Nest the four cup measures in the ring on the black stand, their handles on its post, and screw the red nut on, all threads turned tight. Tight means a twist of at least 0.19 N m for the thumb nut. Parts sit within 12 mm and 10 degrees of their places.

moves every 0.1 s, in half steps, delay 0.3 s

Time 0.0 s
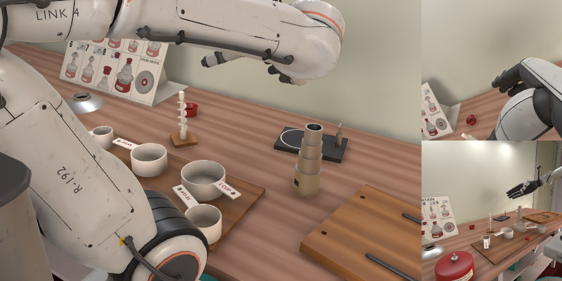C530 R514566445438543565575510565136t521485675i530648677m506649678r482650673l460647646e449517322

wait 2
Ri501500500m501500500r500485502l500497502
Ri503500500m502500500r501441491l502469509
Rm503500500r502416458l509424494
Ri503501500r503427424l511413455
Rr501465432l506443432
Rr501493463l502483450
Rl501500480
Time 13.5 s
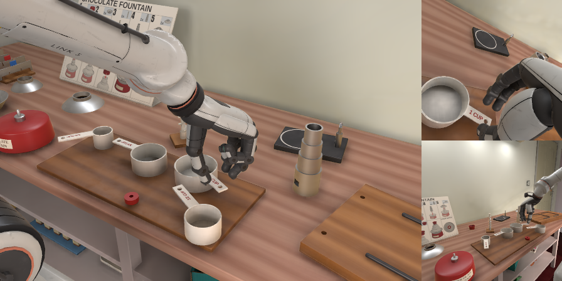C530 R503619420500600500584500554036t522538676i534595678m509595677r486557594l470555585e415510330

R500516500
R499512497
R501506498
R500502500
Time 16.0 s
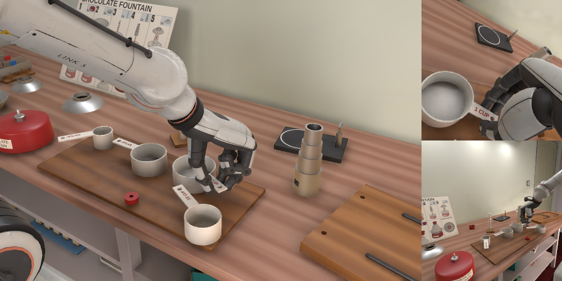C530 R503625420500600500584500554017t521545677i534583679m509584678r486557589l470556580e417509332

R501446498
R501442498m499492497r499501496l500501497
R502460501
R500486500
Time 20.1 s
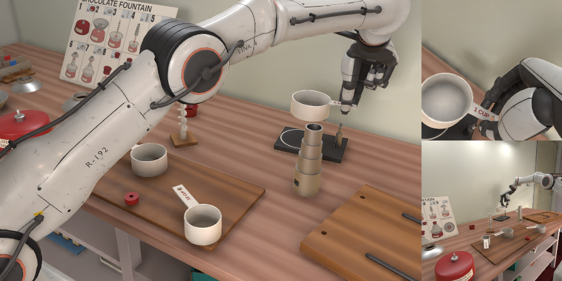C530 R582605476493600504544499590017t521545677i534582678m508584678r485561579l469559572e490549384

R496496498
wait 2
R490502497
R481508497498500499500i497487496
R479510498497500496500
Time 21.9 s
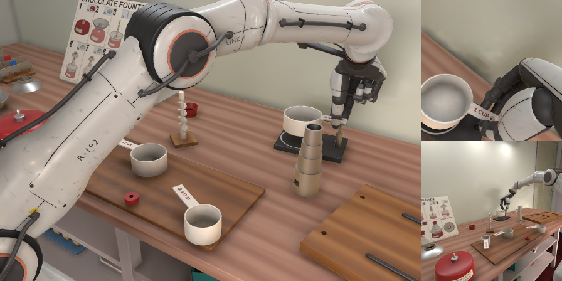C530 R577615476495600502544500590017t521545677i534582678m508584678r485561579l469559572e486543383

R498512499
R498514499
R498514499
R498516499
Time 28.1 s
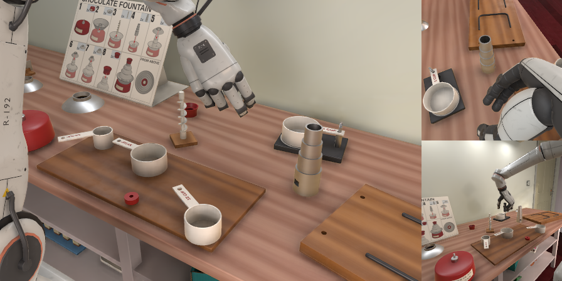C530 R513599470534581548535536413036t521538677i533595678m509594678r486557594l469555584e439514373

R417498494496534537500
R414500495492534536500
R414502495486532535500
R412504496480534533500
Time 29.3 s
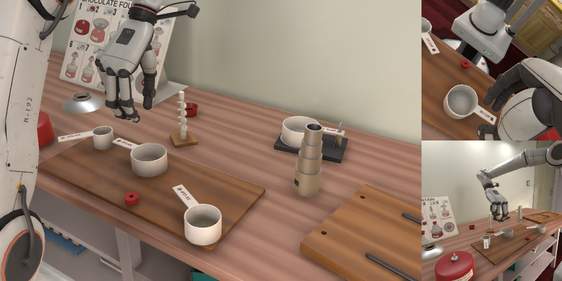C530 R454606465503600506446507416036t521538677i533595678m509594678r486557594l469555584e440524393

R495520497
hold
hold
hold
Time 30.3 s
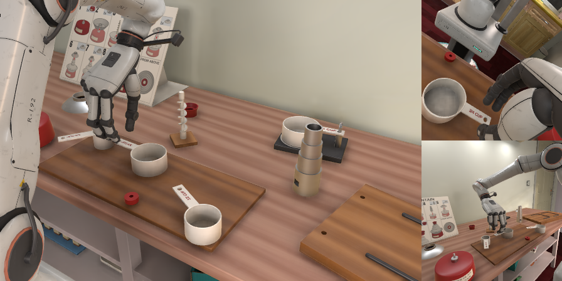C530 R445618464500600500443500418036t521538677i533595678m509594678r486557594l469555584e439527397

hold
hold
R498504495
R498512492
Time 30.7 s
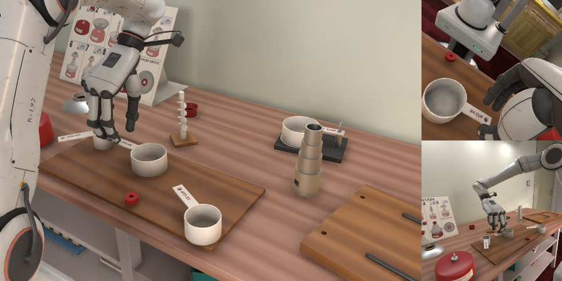C530 R445618464500600500443500418036t521538677i533595678m509594678r486557594l469555584e439527397

R497518494
R498520495
R500518496
R502514496
R501508498
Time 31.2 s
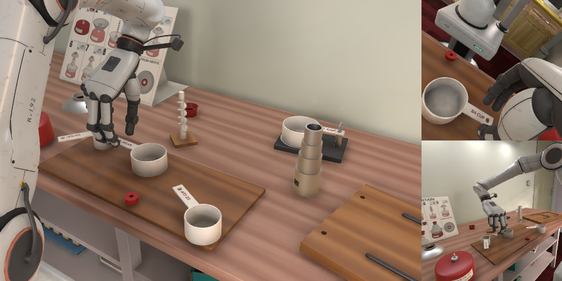C530 R444621463500600500443500418036t521538677i533595678m509594678r486557594l469555584e439527397

R499506497
hold
hold
hold
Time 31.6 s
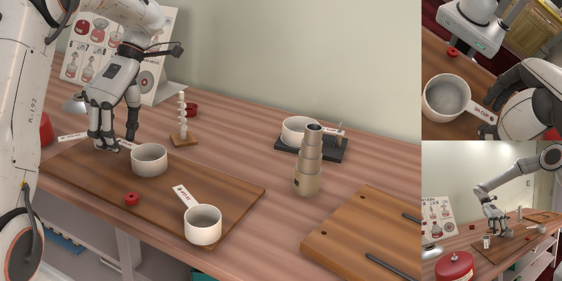C530 R444624463500600500443500418036t521538677i533595678m509594678r486557594l469555584e439528398

Rt500507500i500494500m500494500
hold
Rt500507499i500493499m500494499
Rt500506499i500493499m500494499
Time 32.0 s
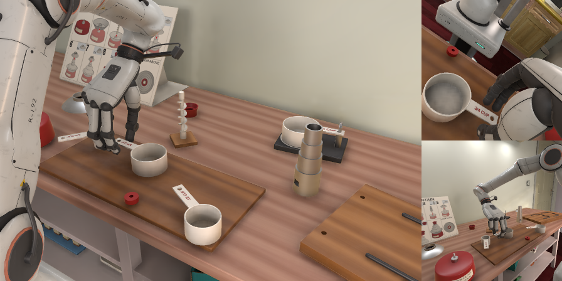C530 R444625463500600500443500418035t521538677i533595678m509594678r486557594l469555584e439528398

Rt500505500i500494500m500494500
Rt500499500m501500500
Rt501504498i500500499m500499499r500500499
Rt501512496i499497498m500497497r500501496l501501497
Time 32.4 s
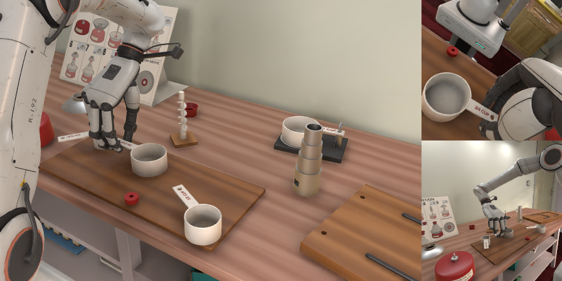C530 R444625463500600500443500418020t521545677i534586678m509587678r486557594l469555584e439528398

Rt502519494i499494497m499492496r500500496l501501496
Ri499492498r500500496
R501494498r500500496l501501496
R501486498r500500496
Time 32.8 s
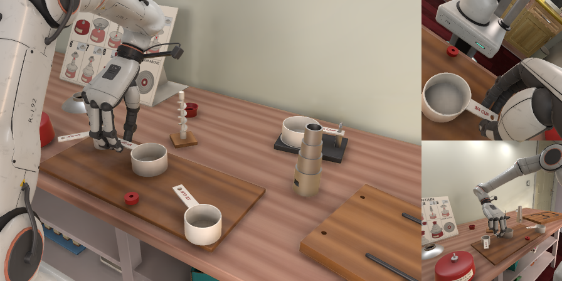C530 R444625463500600500443500418018t521547676i534586678m509586677r486558592l470556583e439528398

R499476497i498492497r500501496l501501497
R500464496r500501496l500501497
R502452496
R501442498r500501496l500501497
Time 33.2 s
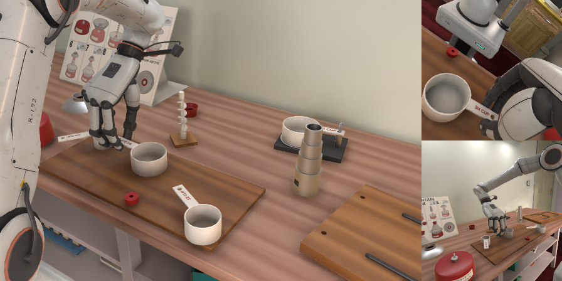C530 R444623463500600500443500418017t522547676i534586678m509586677r486557587l470557578e439527398

R501448498
R499474497t501516495r500501497l500501497
Rr499502498
hold
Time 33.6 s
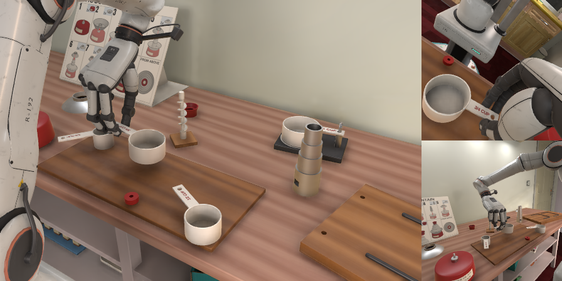C530 R444612463499600501443500418017t522547676i533586678m509586677r486558583l469559575e438525395

hold
R515480492500488500500m500493498r500501499
R530460487500476500500
R550454479502466501500
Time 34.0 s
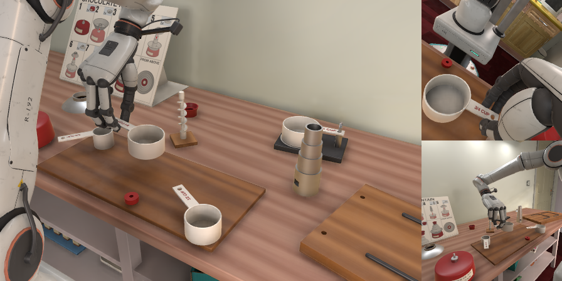C530 R444611463500600500443500418017t521547676i533586678m509586677r486560580l469559573e438525395

R565460476502460501500
R569468473500456500500
R563480475499456497500
R557488478499456497500
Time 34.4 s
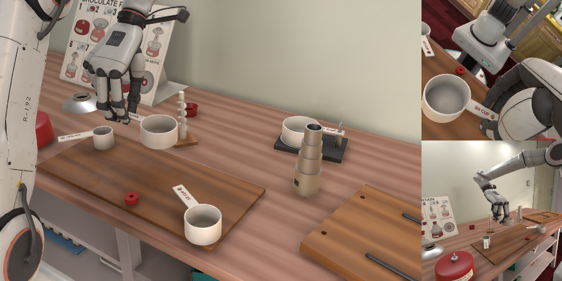C530 R452604460499600502460501408017t521547676i533586678m509586677r486561580l469559572e438524393

R553490481499456497500
R550492484499456497500
R548494487499456497500
R546496491501456498500
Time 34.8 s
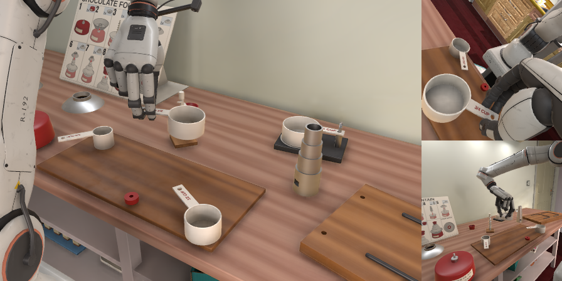C530 R465600456498600502492502400017t521547676i533586678m509586677r486561580l469559572e439522389

R548496492501456498500
R548496492501456498500
R547496493501454498500
R546496495501456498500
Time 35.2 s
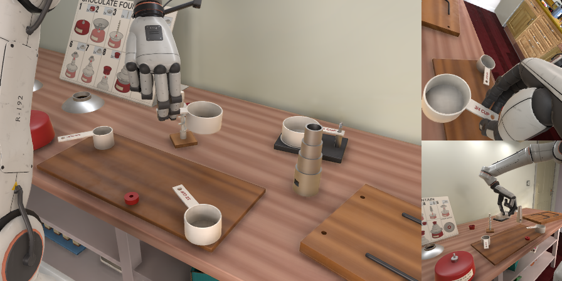C530 R475599454497600502525503403017t521547676i533586678m509586677r486561580l469559572e438519385

R546498495501456498500
R547498498503456499500
R546498500504456497500
R547496501504456497500
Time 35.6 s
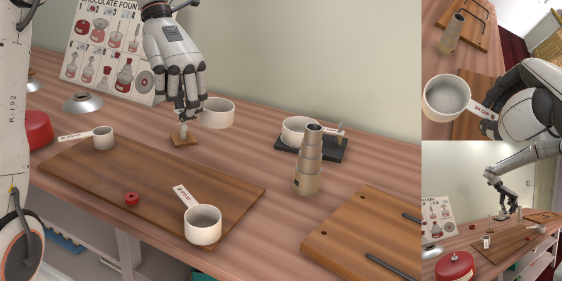C530 R485599453496600501555503417017t521547676i533586678m509586677r486561580l469559572e437516380

R547496501504456497500t500516495
R546498502504456497500
R548498503504456497500
R547498505505456498500
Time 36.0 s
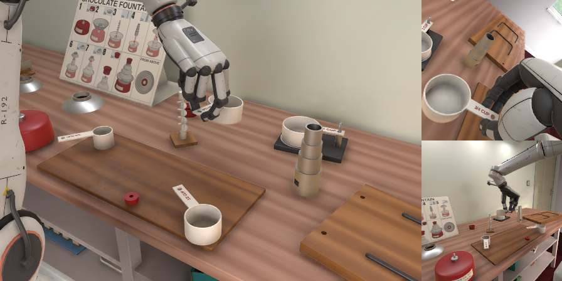C530 R495599453496600501579504439017t521547676i533586678m509586677r486561580l469559572e437514373

R549496506505456498500
R549496506505456498500
R548498508505456498500
R550498509505456498500
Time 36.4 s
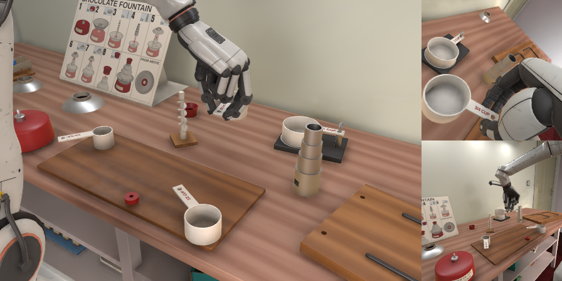C530 R506599455495600502595505469017t521548676i533585678m509586678r486561580l469559572e437512367

R552496510505458498500
R554496509505458498500
R556498510505456498500
R561498513505456498500
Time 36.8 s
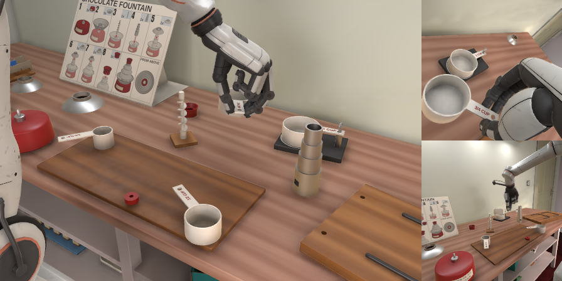C530 R516599457494600502600506501017t521548676i533585678m509586678r486561580l469559572e438511363

R567498515508458498500
R573498517508456498500
R577498517507458499500
R581496519507460499500
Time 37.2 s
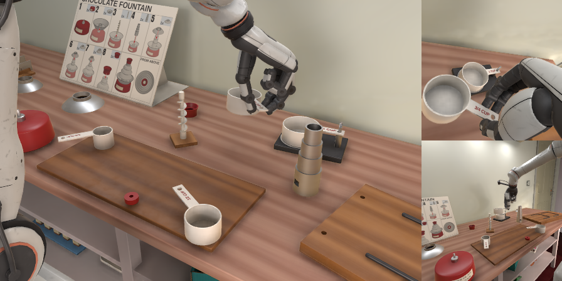C530 R528599460494600501594506533017t521548676i533585678m509586678r486561580l469559572e441511362

R580498520508462498500
R583498522508460498500
R583500522507458499500
R581502523507458499500
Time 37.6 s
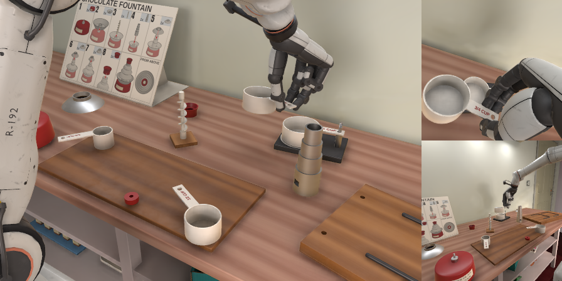C530 R545599464493600502579504561017t521548676i533585678m509586678r486561580l469559572e451515367

R579504522507462499500
R577504521508468498500
R574508519508474498500t502515496i499491497
R563512518507484499500
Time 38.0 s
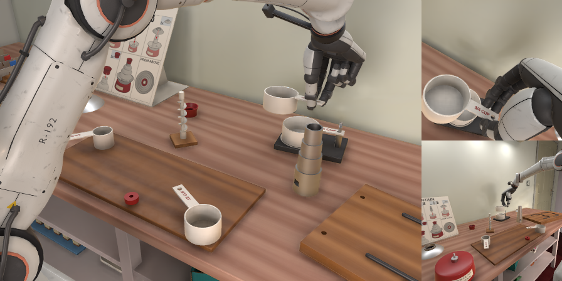C530 R562600470492600502556502583017t520548676i533585678m509586678r486561580l469559572e468524375

R551516514
R535518510
R524518506503500499500
R510510503
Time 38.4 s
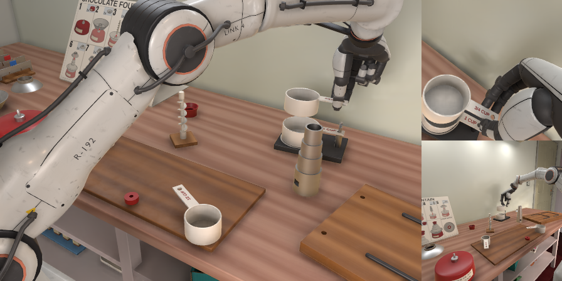C530 R577603474492600504542499591017t521547676i534585677m509586678r486561580l469559572e485541381

R502502501
hold
R498498499500500500500
hold
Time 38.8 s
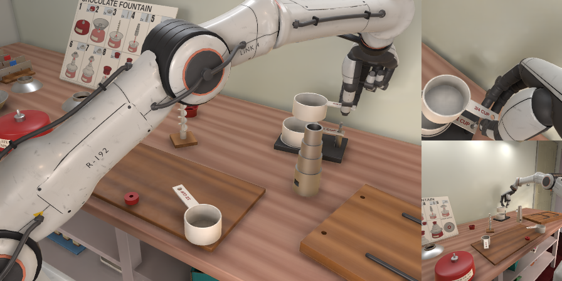C530 R581606475492600505541498591017t521547676i534585677m509586678r486561580l469559572e490549384

hold
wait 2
R496496500
hold
hold
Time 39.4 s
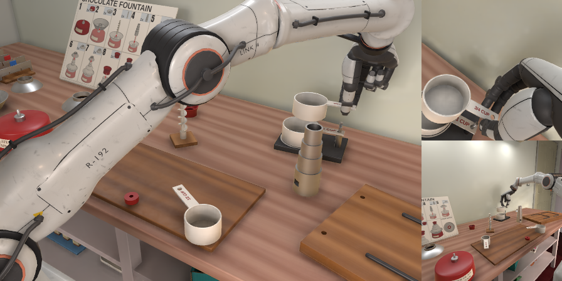C530 R581606475492600505542498591017t521547676i534585677m509586678r486561580l469559572e490549384

hold
R489502499500502500500
R483508498499502497500
R479508498498504495500
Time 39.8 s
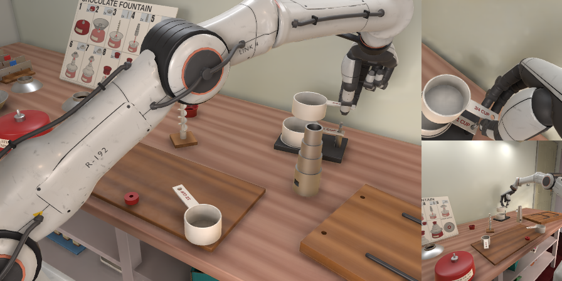C530 R581606475492600505542498591017t521547676i534585677m509586678r486561580l469559572e490548384

R481510497
R488514498499502497500
R495520497
R496520498
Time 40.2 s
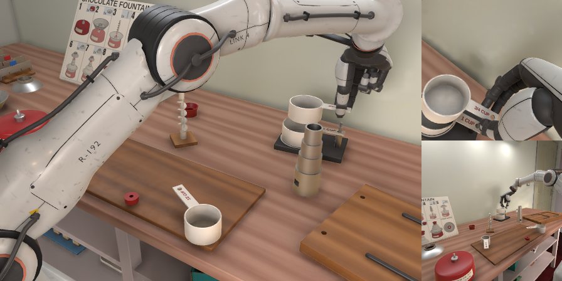C530 R578608475494600505543498590017t521547676i534585677m509586678r486561580l469559572e487544383

R498516499
R498514499
R498512499
R498510499
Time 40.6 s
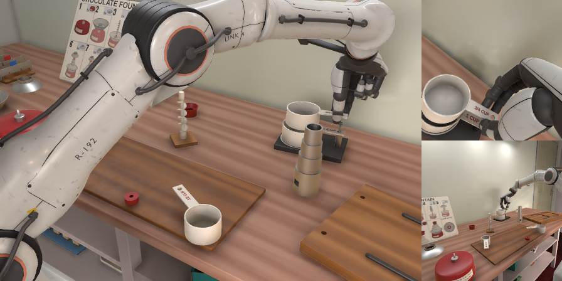C530 R577612475495600504544498590017t521547676i534585677m509586678r486561580l469559572e485541382

R498510499
R498510499
R496512498
R496512498
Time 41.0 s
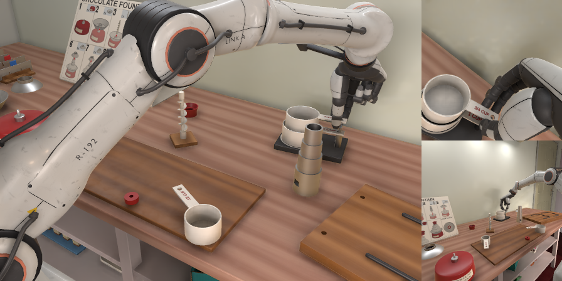C530 R577615475495600504544498590017t521547676i534585677m509586678r486561580l469559572e485542382

R498510499
R498510499
R498512499
R498512499
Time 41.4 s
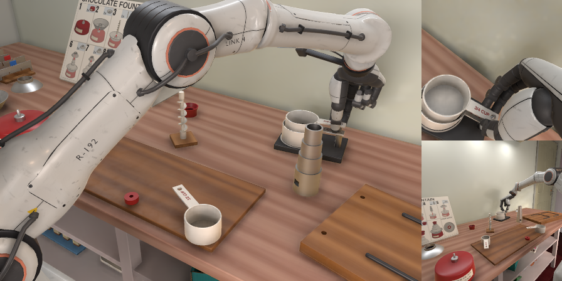C530 R577618475495600504544498590017t521547676i534585677m509586678r486561580l469559572e485542383

R498512499
R498508499
R498504499t501512497i499493498m499495498
Rt500504499i500498499m500498499
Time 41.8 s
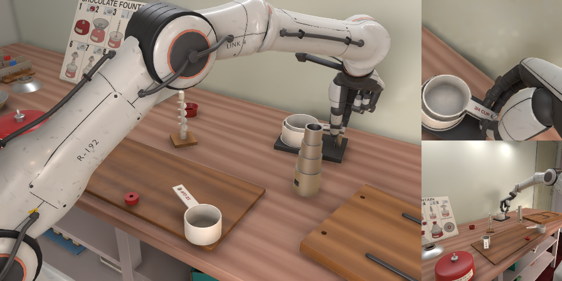C530 R577621475495600504544498590017t521547676i534585677m509586677r486561580l469559572e486543383

Rt500499500i500501500m500501500
Rt500499500i500502500
Rt500498500i500502500m500502500
Rt500498500i500502500m500503500
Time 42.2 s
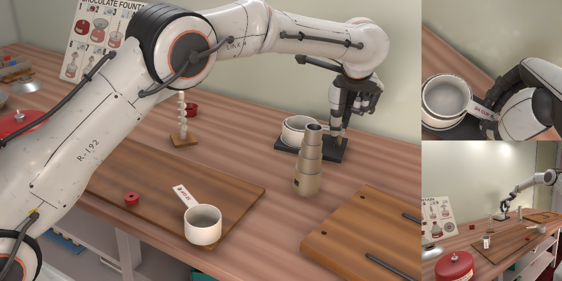C530 R577622475495600504544498590018t521547676i534585677m509586677r486561580l469559572e486543383

Rt500494500i500506500m500507500r500499502l500499502
Ri500506500r500498506l500500504
Rt501495500r500498505l500499505
Ri500503500r500498509l501497508
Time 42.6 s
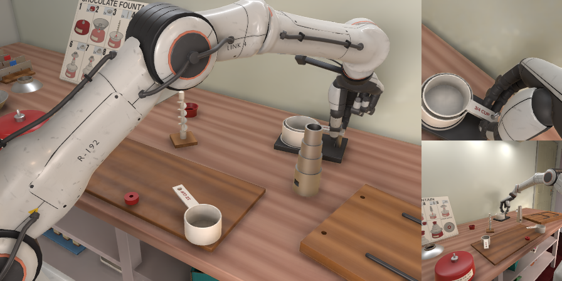C530 R577623475495600504544498590023t521544676i534588677m509589677r486561580l469559572e486543383

hold
R498490499r500499506l501499504
R498480499r500500503l501500502
R498468499r500500503l501500502
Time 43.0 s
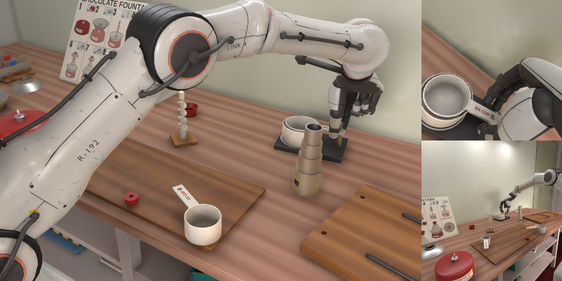C530 R577623475495600504544498590034t521539676i534594677m509595678r486558588l469557580e486543383

R499458497
R499434497l500499502
R498418499
R498442499
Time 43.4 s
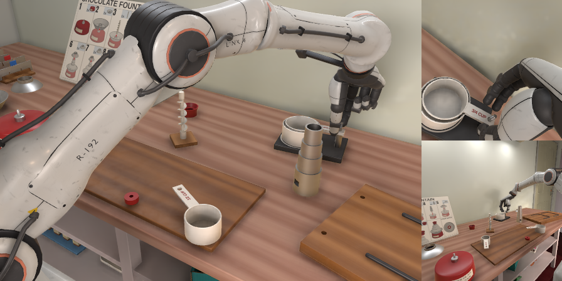C530 R577618475495600504544498590035t521538676i534595677m509595678r486557593l470556583e486542383

R498480499
hold
hold
R496486498498512499500
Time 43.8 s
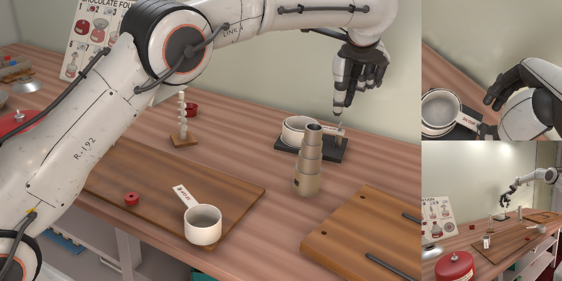C530 R577605475496600504544498590035t521538676i534595677m509595678r486557594l469555585e485541382

R495474497496526500500
R492462498496538498500
R491460495497544496500
R489454494500548496500
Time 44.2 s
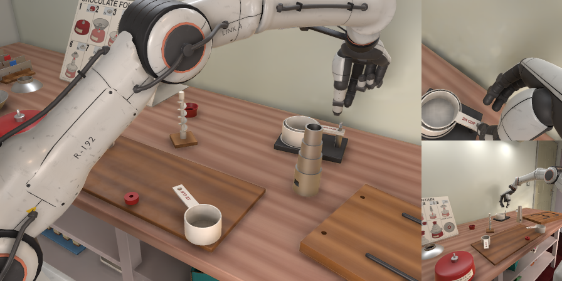C530 R577604475495600504550499587035t521538676i534595677m509595678r486557594l469555585e484540382

R488452493503548495500
R485450490507548492500
R482450488509548491500
R478450486514546491500
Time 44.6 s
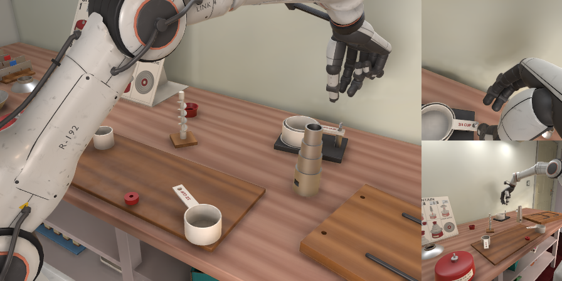C530 R576596474498600505575499566035t521538676i534595677m509595678r486557594l469555585e476533381

R476452485514544491500
R471454482517546493500
R468456478519544494500
R464460474521544495500
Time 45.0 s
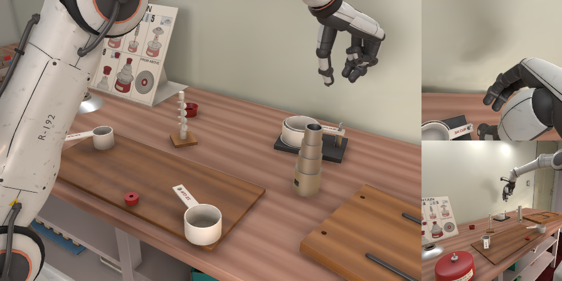C530 R573585472506599513593490535035t521538676i534595677m509595678r486557594l469555585e465524377

R462464473521544495500
R459470471522544498500
R455474469521542500500
R452480467522542501500
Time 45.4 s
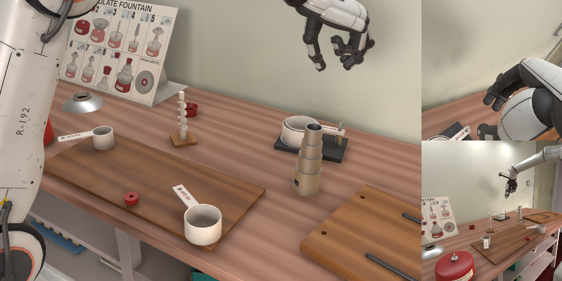C530 R566576468517595525599483500035t521538676i534595677m509595678r486557594l469555585e454517372

R450484466524542502500
R446490464523542503500
R444494461521544507500
R442498460520544509500
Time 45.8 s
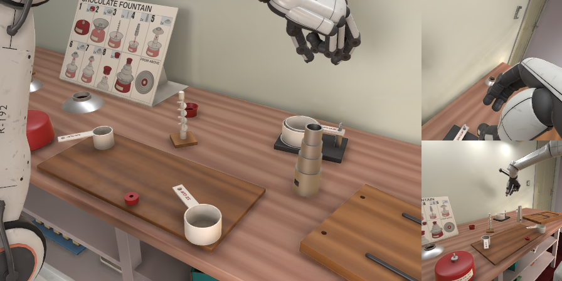C530 R557571462527589535593485466035t521538676i534595677m509595678r486557594l469555585e445513366

R439498458521542511500
R437500457520542513500
R437502457519542515500
R438502460518542517500
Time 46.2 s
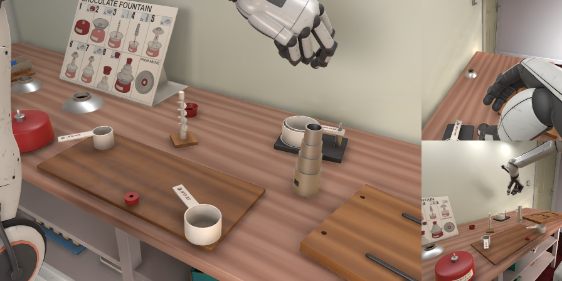C530 R546569454537584541577497436035t521538676i534595677m509595678r486557594l469555585e439510361

R437500457518542521500
R439500458519540524500
R439500458518542526500
R440500459516540525500
